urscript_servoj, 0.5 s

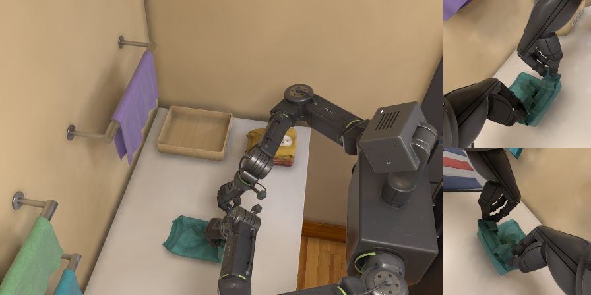R joints 76 48 -84 126 54 -72 64, 451 -89 922, -12 6 -99, 94 32 -9, 1, tips 13 31 105, 18 44 106, 1 43 106, -11 38 102, -23 40 91. L joints 94 31 -104 118 57 -63 78, 458 4 922, -12 -5 -99, -93 36 9, 0, tips 14 -31 105, 18 -43 106, 7 -43 105, -11 -38 102, -23 -40 92. Torso joints 695. Base. Camera 322 707 2121, 13 -65 -75, -98 -19 0
servoj([1.3202, 0.8433, -1.4667, 2.2074, 0.9361, -1.2560, 1.1249]) # right
rq_move(253) # right
set_thumb([0.013, 0.031, 0.105]) # right
set_index([0.018, 0.044, 0.106]) # right
set_middle([0.001, 0.043, 0.106]) # right
set_ring([-0.011, 0.038, 0.102]) # right
set_little([-0.023, 0.040, 0.091]) # right
servoj([1.6423, 0.5354, -1.8126, 2.0615, 0.9960, -1.1049, 1.3635]) # left
rq_move(255) # left
set_thumb([0.014, -0.031, 0.105]) # left
set_index([0.018, -0.043, 0.106]) # left
set_middle([0.007, -0.043, 0.105]) # left
set_ring([-0.011, -0.038, 0.102]) # left
set_little([-0.023, -0.040, 0.092]) # left
set_torso([0.695])
set_base([0.000, 0.000, 0.0000])

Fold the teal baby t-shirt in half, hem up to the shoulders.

servoj([1.3502, 0.7301, -1.4458, 1.8947, 1.0836, -1.2227, 0.9093]) # right
rq_move(255) # right
set_thumb([0.017, 0.066, 0.085]) # right
set_index([0.015, 0.022, 0.095]) # right
set_middle([0.004, 0.033, 0.100]) # right
set_little([-0.023, 0.041, 0.092]) # right
servoj([1.6231, 0.4491, -1.7842, 1.7372, 1.1992, -1.0416, 1.0863]) # left
set_thumb([0.017, -0.064, 0.086]) # left
set_index([0.016, -0.024, 0.096]) # left
set_middle([0.005, -0.033, 0.100]) # left
set_ring([-0.010, -0.038, 0.102]) # left
set_little([-0.023, -0.039, 0.092]) # left
